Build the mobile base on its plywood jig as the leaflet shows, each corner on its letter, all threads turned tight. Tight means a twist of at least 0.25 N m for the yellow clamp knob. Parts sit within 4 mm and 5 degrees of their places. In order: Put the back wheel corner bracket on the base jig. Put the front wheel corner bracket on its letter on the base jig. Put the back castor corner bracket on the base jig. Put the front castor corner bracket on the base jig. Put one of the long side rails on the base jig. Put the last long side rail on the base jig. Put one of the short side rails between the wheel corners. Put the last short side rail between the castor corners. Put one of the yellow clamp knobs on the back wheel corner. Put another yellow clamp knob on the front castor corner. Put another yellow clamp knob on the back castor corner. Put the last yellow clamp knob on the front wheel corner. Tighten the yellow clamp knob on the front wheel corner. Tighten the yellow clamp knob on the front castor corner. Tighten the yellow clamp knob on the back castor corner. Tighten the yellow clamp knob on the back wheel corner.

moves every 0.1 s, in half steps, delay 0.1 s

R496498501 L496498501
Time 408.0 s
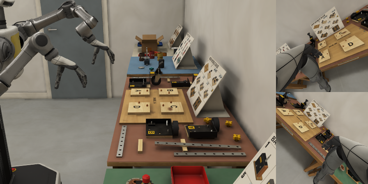C519 R417601573500600500598500519104t509490633i525612635m507613635r489613631e332604534 L438606708500600500402500481104t509510633i525388635m506387635r489387631e377528779

R499498502
R501496504498498499500
R506494505496494495500e501492498 L499498502
R512494507493490490500
R517492507488486487500e500484494
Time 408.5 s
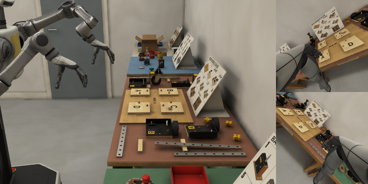C519 R418600573501600499598499521104t509490633i525612635m507613635r489613631e332603534 L438606708500600500402500481104t509510633i525388635m506387635r489387631e377528779

R524490509485480484500e497478490
R529488512482476481500e499470490
R534488515478472475500e497470490
R537488520473468473500e499468490
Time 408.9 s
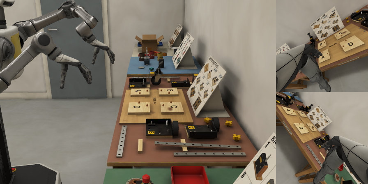C519 R425598574515598487593491536104t509490633i525612635m507613635r489613631e331597532 L438606708500600500402500481104t509510633i525388635m506387635r489387631e377528779

R540488521470464471500e499464490
R541488525465460469500e497460489
R542490527462458465500e495456489
R539494532460454464500e493454490
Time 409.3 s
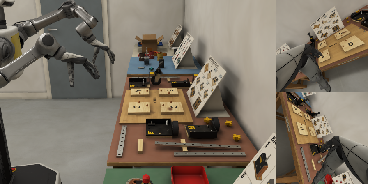C519 R434596577535590475580485558104t509490633i525612635m507613635r489613631e331591530 L438606708500600500402500481104t509510633i525388635m506387635r489387631e377528779

R536502535458452465500e493448490
R529508541457448463500e493444492
R523516547455444463500e491446492
R513520557455438461500e499442496
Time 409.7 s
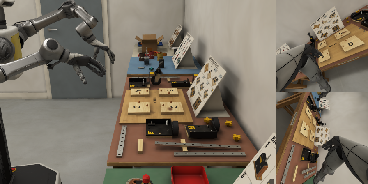C519 R443596584565568467552491585104t509490633i525612635m507613635r489613631e329580528 L438606708500600500402500481104t509510633i525388635m506387635r489387631e377528779

R507518565457436461500e506442498 Le503504497
R506506574459432456500e517446501
R512482580458430450500e536444508
R511472576453430448500e546442513
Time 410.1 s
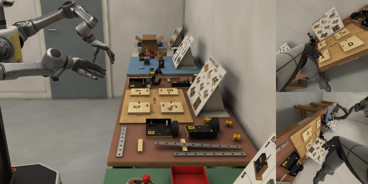C519 R448597600594533490505515599104t509490633i525612635m507613635r489613631e332566528 L438606708500600500402500481104t509510633i525388635m506387635r489387631e377528779

R503478564443430450500e544434514
R488502543434430455500e537430518
R472526517426428462500e527426519
R455546484418428471500e514428519
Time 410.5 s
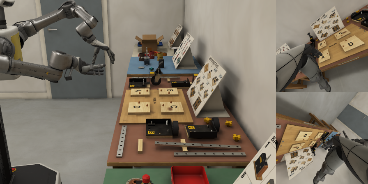C519 R449594612596507525475552582104t509490633i525612635m507613635r489613631e338556530 L439606708500600500402500481104t509510633i525388635m506387635r489387631e377528779

R446554460413432476500e503432516
R442542459416432471500e496444514
R444514481425428460500
R447496504432424454500
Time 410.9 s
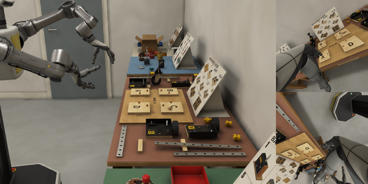C519 R439604609576515564464591522104t509490633i525612635m507613635r489613631e339541534 L438606708500600500402500481104t509510633i525388635m506387635r489387631e377528779

R447490512437422452500
R452490506440422454500e487488500
R453494498440424455500e484496496
R455498491438422454500e482496497
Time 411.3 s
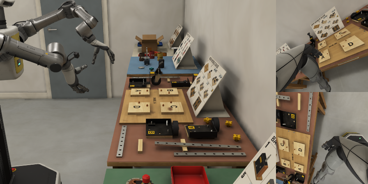C519 R427604611543530585498595468104t509490633i525612635m507613635r489613631e335535535 L438606708500600500402500481104t509510633i525388635m506387635r489387631e377528779

R458502479439426456500e479494498
R465504473443434465500e482498497
R472502469445438469500e482502495
R477504465448444472500e484502496
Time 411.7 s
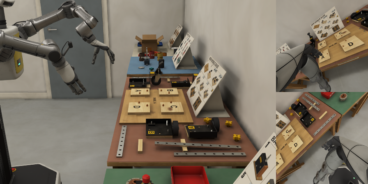C519 R418606607511559580548567444104t509490633i525612635m507613635r489613631e330533535 L438606708500600500402500481104t509510633i525388635m506387635r489387631e377528779

R482504462448448474500e482504495
R486502462451452475500e484506496
R488502462454456479500e487508498
R493500462457462482500e488510495
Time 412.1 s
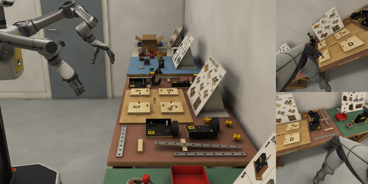C519 R414608598499584555579534449104t509490633i525612635m507613635r489613631e325534534 L438606708500600500402500481104t509510633i525388635m506387635r489387631e377528779

R495498464457466484500e490512495
R496496468462468486500e493512496
R499496469465472488500e493512496
R500496473469478488500e495510497
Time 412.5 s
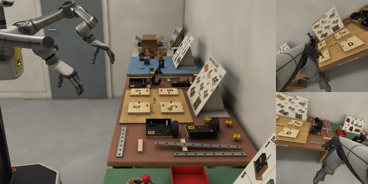C519 R413609588498596527593511465104t509490633i525612635m507613635r489613631e322536533 L438606708500600500402500481104t509510633i525388635m506387635r489387631e377528779

R499496477472482492500e497510497
R500494481477484492500e499508498
R500494485482486495500e501508498
R501496489486490496500e501504498
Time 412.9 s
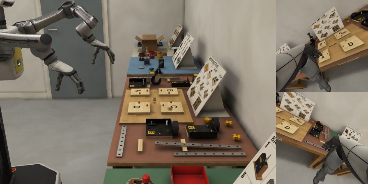C519 R414609582502600507598499478104t509490633i525612635m507613635r489613631e320538533 L438606708500600500402500481104t509510633i525388635m506387635r489387631e377528779

R500496494491494497500e504502499
hold
hold
R496498501
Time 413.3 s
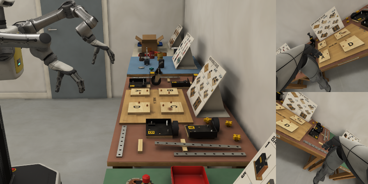C519 R415608580504600501599496484104t509490633i525612635m507613635r489613631e319539532 L439606708500600500402500481104t509510633i525388635m506387635r489387631e377528779

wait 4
R497496503
R495494504
hold
hold
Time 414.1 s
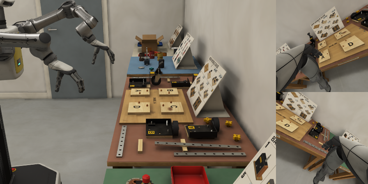C519 R414608580504600501599496483104t509490633i525612635m507613635r489613631e319539532 L438606708500600500402500481104t509510633i525388635m506387635r489387631e377528779

hold
B501500500
B504498499
B511495497
B518492495
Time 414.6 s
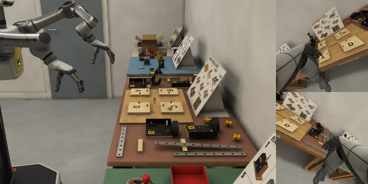C519 R414608580504600501599496483104t509490633i525612635m507613635r489613631e319539532 L439606708500600500402500481104t509510633i525388635m506387635r489387631e378528778

B525490493
B531487491
B538484489
B543482488
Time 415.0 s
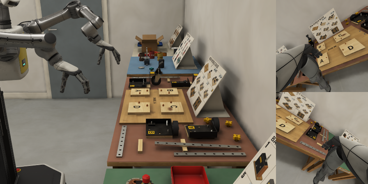C519 R425608574504600501598496481104t509490633i525612635m507613635r489613631e330539528 L452606702500600500401500483104t509510633i525388635m506387635r489387631e395529772

B547480486
B551478485
B555476484
B558475484
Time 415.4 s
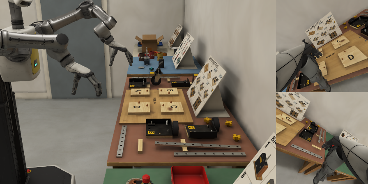C519 R439608566504600500597496478104t509490633i525612635m507613635r489613631e341539523 L471606692500600500401500487104t509510633i525388635m506387635r489387631e414528766

B559474483
B560474483
B561474482
B560475483
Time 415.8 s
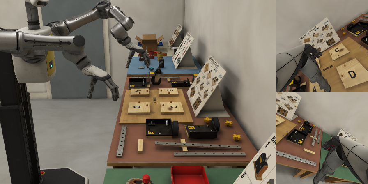C519 R462608550504600500596496472104t509490633i525612635m507613635r489613631e364539513 L500606675500600500400500492104t509510633i525388635m506387635r489387631e451528750

B558475483
R497498503 B555476484
B552478485
B548480486
